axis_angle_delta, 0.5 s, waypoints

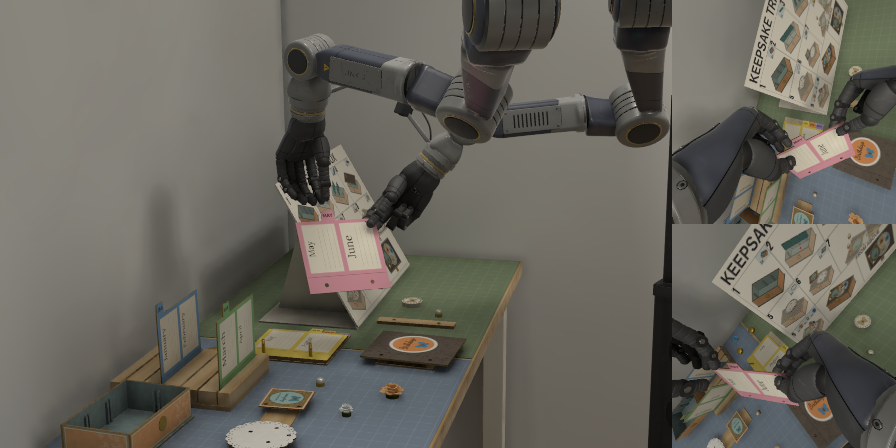R 510 -81 211, 10 85 -51, 69 -43 -58, 0, tips 15 40 123, 24 51 125, 5 52 124, -10 43 56, -22 42 51. L 556 -1 271, -38 13 -92, -83 38 40, 12, tips 15 -34 125, 21 -61 125, 5 -61 125, -12 -61 121, -27 -63 109. Base. Camera -597 1442 678, 60 -77 -24, -79 -61 -2

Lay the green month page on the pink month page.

right position: 1.4 4.6 -4.4; rotation: 0.53 0.55 -0.64 31.0; thumb: 0.2 1.7 -0.7; index: -0.3 -0.9 -0.4; middle: 0.0 -0.6 -0.4; ring: 0.0 0.0 0.0; little: 0.0 0.0 0.0
left position: -0.5 14.8 -2.1; rotation: -0.08 -0.54 0.84 32.3; gripper: 1.3; thumb: 0.0 0.0 0.0; index: 0.0 0.0 0.0; middle: 0.0 0.0 0.0; ring: 0.0 -0.1 0.0; little: 0.0 0.1 0.0
base: 0.0 0.0 0.0
